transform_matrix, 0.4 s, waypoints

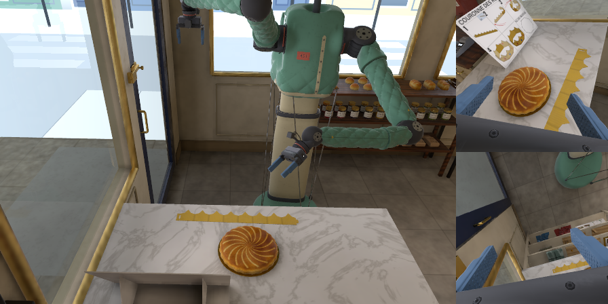R 200 -628 611, 0 0 -100, 0 100 0, 110. L 808 -156 274, 57 -64 -51, -82 -40 -41, 110. Base. Camera 1921 -239 1083, -83 -9 -55, -12 99 1
right matrix: -1.000 0.000 -0.002 0.200 0.000 1.000 0.003 -0.628 0.002 0.003 -1.000 0.611; gripper: 0.110
left matrix: -0.061 -0.820 0.570 0.808 -0.651 -0.400 -0.645 -0.156 0.756 -0.411 -0.510 0.274; gripper: 0.110
base: 0.000 0.000 0.000

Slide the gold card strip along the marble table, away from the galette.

right matrix: -1.000 0.000 -0.001 0.200 0.000 1.000 0.002 -0.628 0.001 0.002 -1.000 0.611
left matrix: 0.404 -0.829 0.387 0.741 -0.634 -0.559 -0.534 -0.124 0.659 -0.030 -0.751 0.188
